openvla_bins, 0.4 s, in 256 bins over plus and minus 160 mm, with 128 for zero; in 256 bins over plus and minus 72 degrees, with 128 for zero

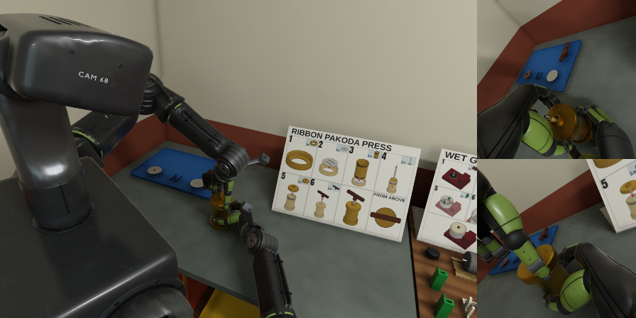R -54 175 940, -83 6 55, 48 -42 77, 51, tips 15 14 124, 23 80 125, 6 80 125, -10 43 56, -22 42 51. L -54 121 911, -6 87 50, 41 47 -78, 63, tips 15 -7 125, 24 -85 125, 6 -85 125, -10 -40 58, -21 -40 52. Base. Camera 669, 5 -86 -50

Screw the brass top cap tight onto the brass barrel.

128 128 128 128 128 128 96 128 128 128 128 128 128 128 128 128 128 128 128 128 128 128 128 128 128 123 197 168 128 128 128 128 128 128 128 128 128 128 128 127 127 127 127 127 128 128 128
